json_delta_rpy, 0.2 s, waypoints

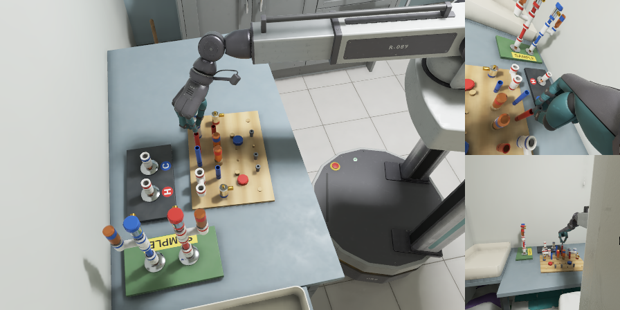R 741 202 965, 1 0 -100, 51 86 0, 6, tips 15 37 122, 24 58 122, 6 57 123, -8 29 66, -17 31 59. Base. Camera 535 835 1803, 9 -54 -84, -99 -13 -2

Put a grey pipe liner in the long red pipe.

{"arm": {"position": {"x": -0.7, "y": 0.0, "z": -12.2}, "rotation": {"roll": -0.2, "pitch": -0.7, "yaw": 0.0}, "grip": 0.00, "thumb": {"thumb_x": 0.0, "thumb_y": 7.0, "thumb_z": -2.1}, "index": {"index_x": -0.5, "index_y": -2.4, "index_z": -0.1}, "middle": {"middle_x": -0.1, "middle_y": -3.7, "middle_z": -1.7}, "ring": {"ring_x": 0.0, "ring_y": -0.5, "ring_z": -1.6}, "little": {"little_x": 0.8, "little_y": 0.1, "little_z": 1.2}}, "base": {"forward": -0.1, "left": 0.6, "turn_left": 0.0}}
